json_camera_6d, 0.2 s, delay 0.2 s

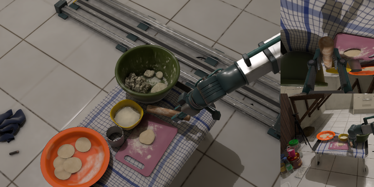R 135 74 1279, -37 37 85, -32 81 -49, 26. Camera 1448, -6 -56 -82
{"arm": {"position": [0.135, 0.074, 1.279], "rotation": [0.872, 0.455, 0.178, -0.322, 0.809, -0.492], "gripper": 0.026}}

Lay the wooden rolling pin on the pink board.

{"arm": {"position": [0.133, 0.095, 1.262], "rotation": [0.826, 0.562, 0.053, -0.477, 0.745, -0.467], "gripper": 0.001}}
